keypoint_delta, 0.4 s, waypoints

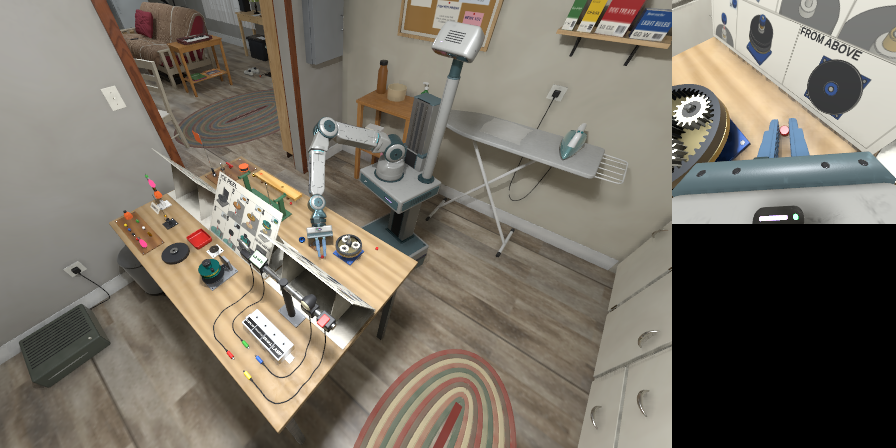R -69 970 754, 11 63 -77, -99 0 -14, 13. Base. Camera 1811, -1 72 69, 100 1 0

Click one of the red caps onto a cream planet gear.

R509447506484501497509501502 B500500500
